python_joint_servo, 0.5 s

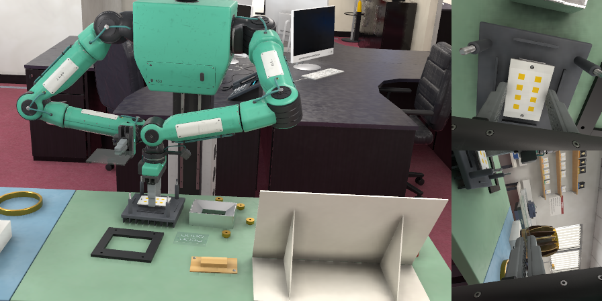R joints 11 48 -98 130 -85 -95 8, 301 -170 125, 100 0 0, 0 1 100, 4. L joints 71 18 -101 99 -110 77 -4, 483 -6 56, -1 0 -100, 100 1 -1, 55. Torso joints 781. Base. Camera 2004 375 805, -93 -11 -35, -13 99 4
right.servo_j([0.189, 0.829, -1.718, 2.264, -1.479, -1.655, 0.143])
right.gripper.move(0.004)
left.servo_j([1.245, 0.307, -1.757, 1.733, -1.926, 1.351, -0.071])
left.gripper.move(0.055)
torso.move(0.781)
base.move(0.000, 0.000, 0.000)

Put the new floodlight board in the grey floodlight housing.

right.servo_j([0.190, 0.829, -1.718, 2.262, -1.480, -1.655, 0.144])
right.gripper.move(0.000)
left.servo_j([1.245, 0.304, -1.778, 1.726, -1.938, 1.328, -0.069])
left.gripper.move(0.045)
